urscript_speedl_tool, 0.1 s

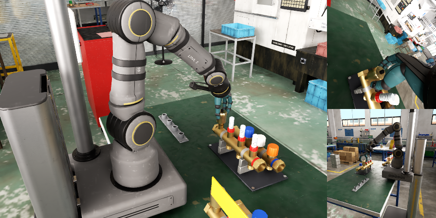R 193 463 846, -1 100 -1, 62 2 79, 44, tips 12 11 105, 20 67 105, 5 67 105. Base. Camera 620, -2 46 89, 100 4 0

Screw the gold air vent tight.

speedl(in_tool([-0.005, 0.008, -0.004, -0.06, 0.01, -1.29]), a=5)
rq_move(116)
set_thumb([0.000, 0.000, 0.000])
set_index([0.000, 0.000, 0.000])
set_middle([0.000, 0.000, 0.000])
set_base([0.000, 0.000, 0.00])
